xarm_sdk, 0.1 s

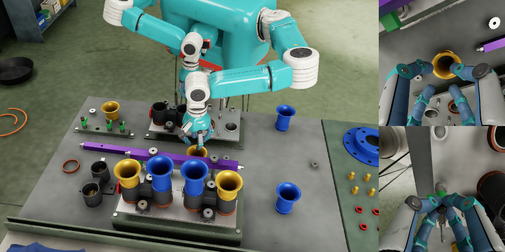R 284 61 113, 6 -4 -100, 95 -31 7, 8, tips 0 -10 123, 10 0 123, 0 12 124, -11 0 123. L 497 252 148, -1 0 -100, 78 -63 -1, 34, tips 0 24 123, 25 0 123, 0 -24 123, -24 0 123. Base. Camera 1107 670 916, -58 -43 -69, -59 80 0
right.set_servo_cartesian([284.0, 61.2, 113.0, 176.2, 1.0, 71.9])
right.set_gripper_position(52)
right.move_thumb(0.0, -9.5, 122.5)
right.move_index(9.8, 0.0, 122.7)
right.move_middle(0.0, 11.6, 123.9)
right.move_ring(-11.5, 0.0, 123.3)
left.set_servo_cartesian([497.5, 252.5, 147.5, -179.6, 0.4, 50.9])
left.set_gripper_position(230)
left.move_thumb(0.0, 24.0, 123.2)
left.move_index(24.6, 0.0, 123.2)
left.move_middle(0.0, -23.5, 122.9)
left.move_ring(-23.6, 0.0, 123.0)
base.move(0.0, 0.0, 0.0)

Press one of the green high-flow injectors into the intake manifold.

right.set_servo_cartesian([284.0, 61.2, 114.2, 176.2, 1.0, 71.9])
right.set_gripper_position(70)
right.move_thumb(0.0, -11.5, 122.5)
right.move_index(12.8, 0.0, 122.7)
right.move_middle(0.0, 13.6, 123.9)
right.move_ring(-14.5, 0.0, 123.3)
left.set_servo_cartesian([497.3, 252.4, 147.1, -179.6, 0.4, 50.9])
left.set_gripper_position(232)
left.move_thumb(0.0, 23.9, 122.9)
left.move_index(25.0, 0.0, 123.5)
left.move_middle(0.0, -23.4, 122.1)
left.move_ring(-23.6, 0.0, 122.7)
base.move(-0.3, 0.0, 0.0)
